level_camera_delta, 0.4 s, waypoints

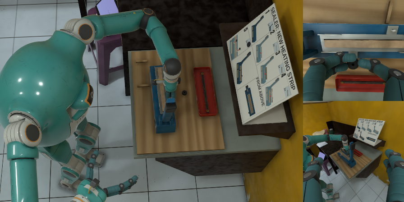R -87 1269 410, 54 30 79, 82 4 -57, 126, tips 0 -75 146, 12 74 147, -12 74 147. L 118 1691 898, -1 100 0, -5 -1 100, 10, tips 0 17 130, 12 -3 129, -12 -18 132. Base. Camera 1816, 2 89 45, 100 -2 0

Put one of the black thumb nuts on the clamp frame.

R500500500 L499519499500497500490t500493496i500500500m500511495 B500500500
